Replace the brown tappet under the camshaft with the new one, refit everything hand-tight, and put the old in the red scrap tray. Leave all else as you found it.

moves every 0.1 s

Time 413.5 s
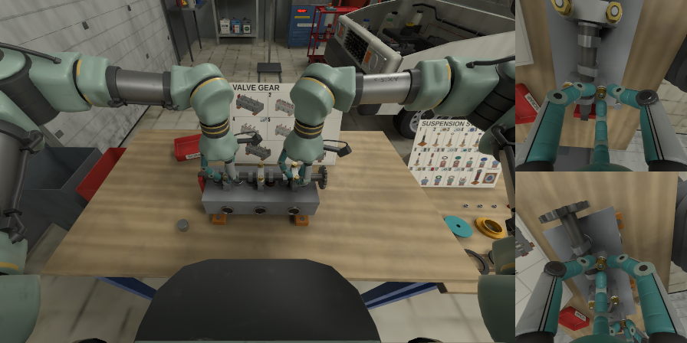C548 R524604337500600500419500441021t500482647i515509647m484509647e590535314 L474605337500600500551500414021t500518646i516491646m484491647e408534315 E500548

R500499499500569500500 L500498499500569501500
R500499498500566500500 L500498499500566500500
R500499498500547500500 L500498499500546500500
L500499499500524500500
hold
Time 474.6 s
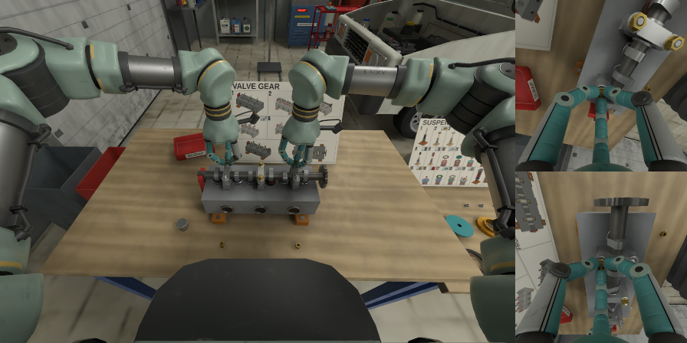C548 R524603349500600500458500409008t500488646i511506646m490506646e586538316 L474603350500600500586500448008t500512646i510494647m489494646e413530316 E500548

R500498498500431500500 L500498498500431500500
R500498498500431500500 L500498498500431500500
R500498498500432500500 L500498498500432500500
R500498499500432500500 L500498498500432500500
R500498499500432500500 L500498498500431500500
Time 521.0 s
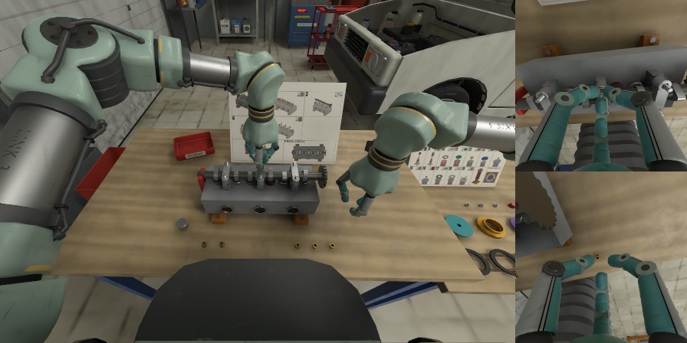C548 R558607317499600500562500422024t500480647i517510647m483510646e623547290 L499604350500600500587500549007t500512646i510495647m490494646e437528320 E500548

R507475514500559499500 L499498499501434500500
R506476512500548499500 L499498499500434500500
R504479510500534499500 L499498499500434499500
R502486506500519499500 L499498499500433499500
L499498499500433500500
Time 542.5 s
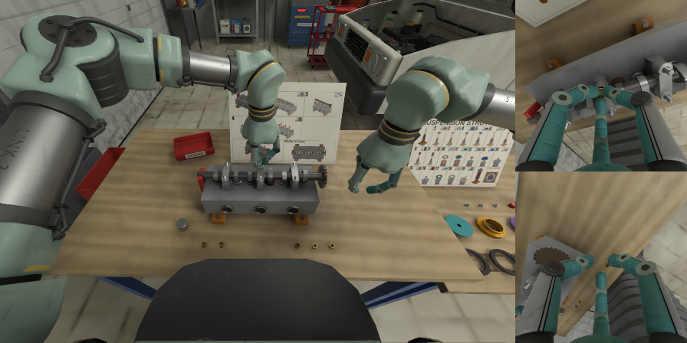C548 R561597323500600500499500400024t500480647i517510647m483510646e622544290 L498603350500600500597500524009t500512647i511494646m489493646e436528320 E500548

L499498498501433500500
L499498498500433500500
L499498498500433499500
L499498498500432499500
L499498498500432500500
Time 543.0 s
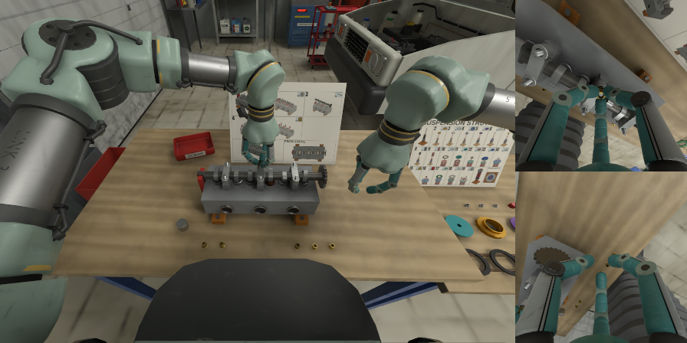C548 R561597323500600500499500400024t500480647i517510647m483510646e622544290 L499603350500600500531500595009t500512647i511494646m490494646e436529320 E500548

L499498498500432500500
L499498499500432500500
L499498499500432500500
L499498499500432500500
L499498499500433500500
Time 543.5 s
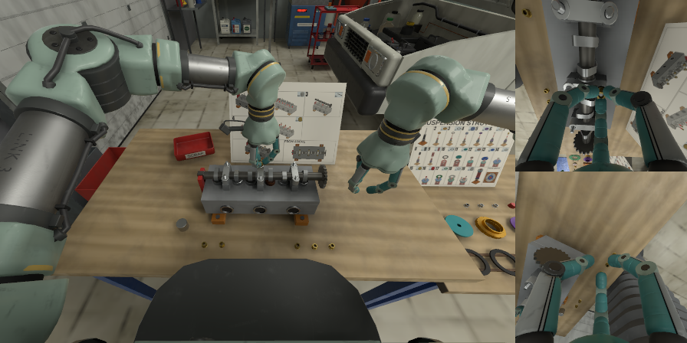C548 R561597323500600500499500400024t500480647i517510647m483510646e622544290 L499603350500600500435500576009t500512647i511494646m489494646e435531321 E500548

L499498499500433500500e501502500
L499498498500432499500
L499498498500432499500
L499498499500436500500
L499498499500455500500
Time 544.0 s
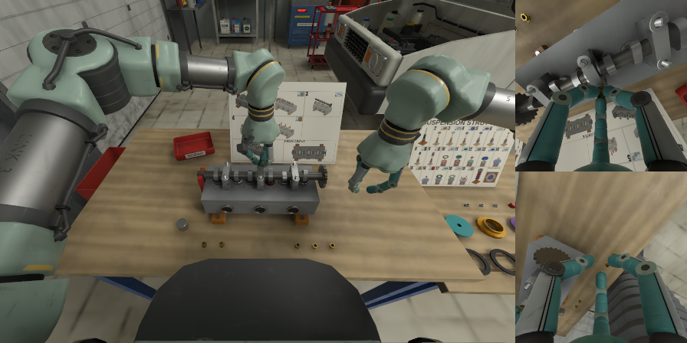C548 R561597323500600500499500400024t500480647i517510647m483510646e622544290 L498603350500600500401500487009t500512647i511494646m489493646e435531321 E500548

hold
Lt500491496i492505496m509507495
Lt500493497i494504497m507506496
hold
Lt500494497i495503497m506504497
L499499499500502500500t500498499i498501499m502501499
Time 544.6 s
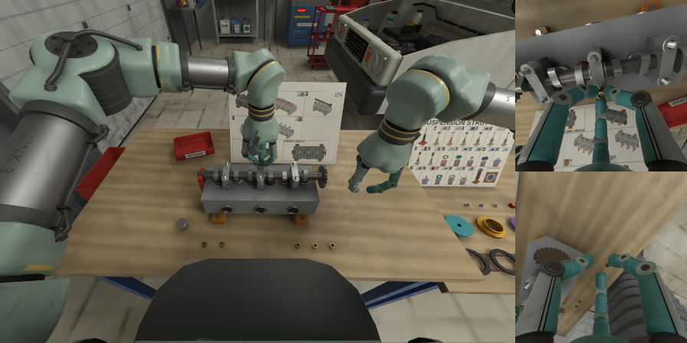C548 R561597323500600500499500400024t500480647i517510647m483510646e622544290 L499603350500600500406500467009t500512647i511494646m489493647e435532321 E500548

L499499499500507500500t500501500i501500500m499500500
L499499498500515500500t500502500i502499500m498499500
L499499498500526500500t500503500i503498500m497498500
L499499498500542500500t500504500i503498500m496498500
L499499499500556500500t500504500i502499500m497498500
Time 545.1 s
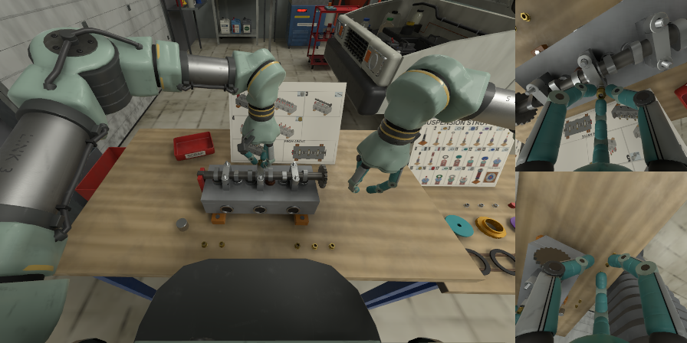C548 R561597323500600500499500400024t500480647i517510647m483510646e622544290 L499603350500600500400500504018t500517647i515492646m486491647e435531321 E500548

L499499499500565500500i501499500
L499499499500568500500i501499500
L499498499500569500500
L499498498500569500500
L499498498500569500500
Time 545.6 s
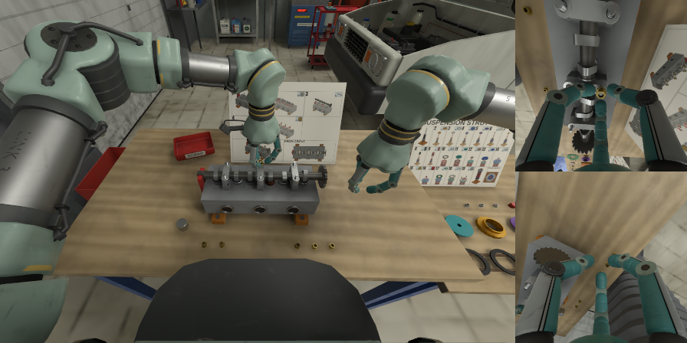C548 R561597323500600500499500400024t500480647i517510647m483510646e622544290 L499603350500600500451500587021t500519647i516491646m484491647e436529320 E500548

L498499498500569500500
L498499499500569500500
L499499499500569500500
L499499499500569500500
L499499499501569500500
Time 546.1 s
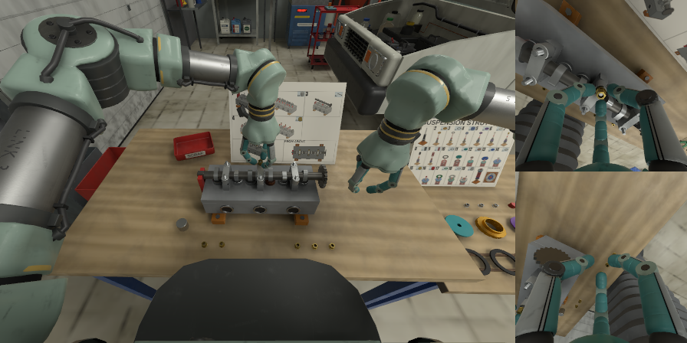C548 R561597323500600500499500400024t500480647i517510647m483510646e622544290 L499603350500600500540500591021t500519647i516491646m484491647e436528320 E500548

L499499499501570500500
L499498498500570500500
L499498498500569500500
L499498499500569500500
L499499499500569500500
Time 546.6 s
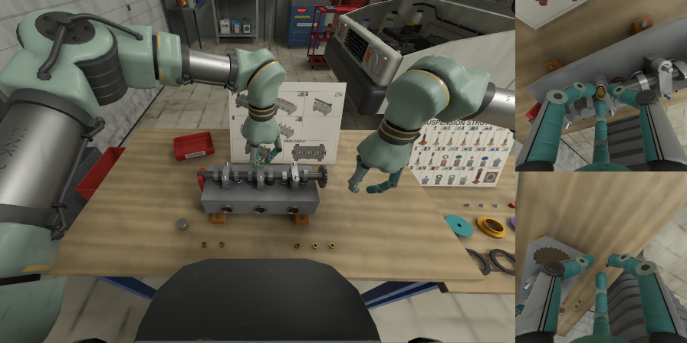C548 R561597323500600500499500400024t500480647i517510647m483510646e622544290 L499603350500600500600500501021t500519647i516491646m484491647e437527320 E500548

L499499499500569500500
L499499499500569500500
L499499498500569500500
L499499498500570500500
L499499498500570500500
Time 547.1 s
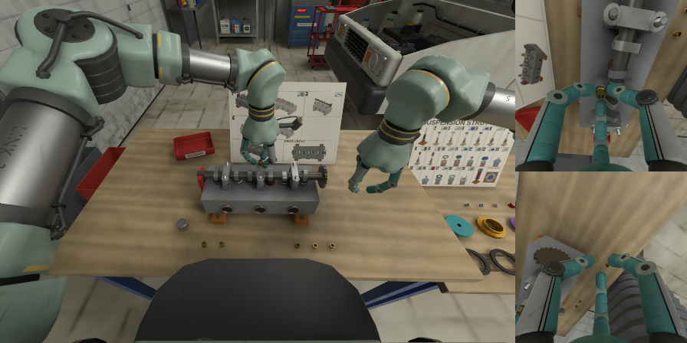C548 R561597323500600500499500400024t500480647i517510647m483510646e622544290 L499603350500600500551500414021t500519647i516491646m484491647e437526319 E500548

L499499499500569500500
L499498499500565500500
L499498499500546500500
L499498499500524500500
hold
